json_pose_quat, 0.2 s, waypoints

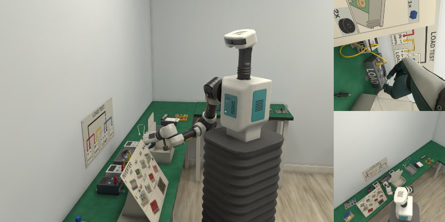R 278 -478 159, -19 -62 -76, 89 -44 14, 5, tips 15 32 124, 16 61 124, 6 44 73, -10 40 65, -21 39 59. Base. Camera 1105 1036 920, -52 -80 -30, -84 54 -1
{"arm": {"position": [0.278, -0.478, 0.159], "rotation": [0.235, 0.809, 0.476, -0.254], "gripper": 0.005, "thumb": [0.015, 0.032, 0.124], "index": [0.016, 0.061, 0.124], "middle": [0.006, 0.044, 0.073], "ring": [-0.010, 0.040, 0.065], "little": [-0.021, 0.039, 0.059]}, "base": [0.000, 0.000, 0.000]}

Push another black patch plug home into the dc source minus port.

{"arm": {"position": [0.255, -0.471, 0.102], "rotation": [0.293, 0.736, 0.535, -0.294], "gripper": 0.000, "thumb": [0.016, 0.039, 0.122], "index": [0.017, 0.054, 0.122], "middle": [0.006, 0.044, 0.070], "ring": [-0.010, 0.040, 0.062], "little": [-0.020, 0.040, 0.057]}}
